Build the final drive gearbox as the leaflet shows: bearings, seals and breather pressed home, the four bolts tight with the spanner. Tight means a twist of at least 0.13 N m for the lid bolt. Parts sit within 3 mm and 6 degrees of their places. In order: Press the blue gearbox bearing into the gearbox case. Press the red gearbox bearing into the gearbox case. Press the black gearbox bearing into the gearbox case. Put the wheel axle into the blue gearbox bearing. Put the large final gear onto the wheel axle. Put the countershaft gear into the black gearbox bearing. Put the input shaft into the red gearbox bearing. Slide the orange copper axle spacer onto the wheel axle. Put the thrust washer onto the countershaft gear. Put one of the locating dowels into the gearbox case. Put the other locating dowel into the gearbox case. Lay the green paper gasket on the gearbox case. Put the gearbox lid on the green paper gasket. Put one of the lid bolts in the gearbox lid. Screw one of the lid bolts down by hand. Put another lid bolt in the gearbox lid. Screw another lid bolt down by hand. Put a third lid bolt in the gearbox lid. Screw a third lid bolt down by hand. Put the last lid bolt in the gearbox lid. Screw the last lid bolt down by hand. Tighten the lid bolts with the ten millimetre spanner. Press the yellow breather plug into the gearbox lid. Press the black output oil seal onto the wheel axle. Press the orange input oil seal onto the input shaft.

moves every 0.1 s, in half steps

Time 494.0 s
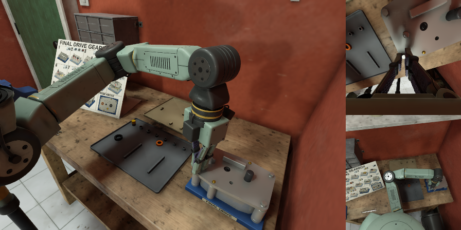C532 R522581324500600500547500412006e459536387

R500500500500602500500e501506501
R499500499500604500500e500498500
R499500499500604500500
R499500499500604500500e497494500
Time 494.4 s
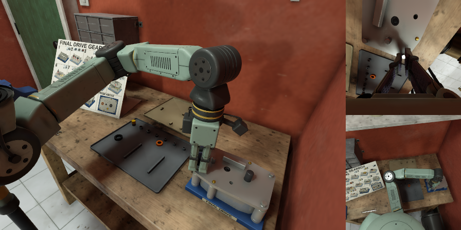C532 R522581324500600500470500404006e460537387

R497498500500602500500
R497498500500604500500e496496501
R497498500500604500500e496494501
R497498500500604500500
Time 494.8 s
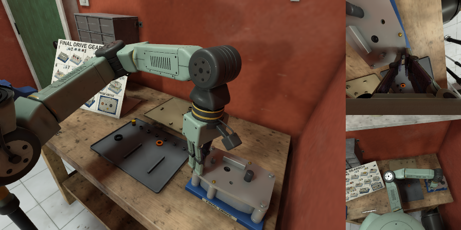C532 R522581324500600501412501453006e459536387

R497498500500602500500e497498500
R496498501500602500500e497498500
R496498501500572500500
R496498501501532501500
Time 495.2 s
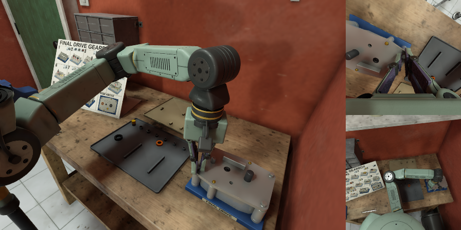C532 R522581324501600500402501520006e459538387

hold
hold
R497498503500526503500e494486500
R497498503501554501500e493480498
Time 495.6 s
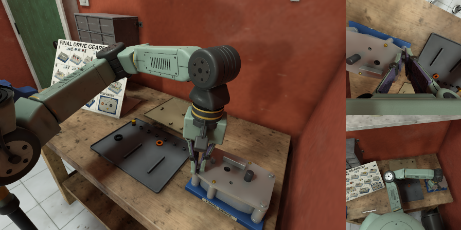C532 R522581324500600500405500531006e459537387

R497498503500562500500
R497498503500562500500
R497498503501562501500e497494500
R497498503501564501500e493480498
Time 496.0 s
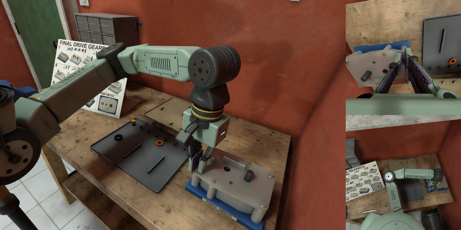C532 R522581323500600500430501571006e459537387

R497498503500564500500
R497498503501562499500
R500500500500488500500
hold
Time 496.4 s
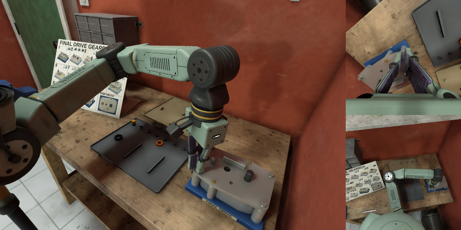C532 R522581323501600499450501587006e459537387

hold
hold
R499500501500500500500
R499500501500500500515
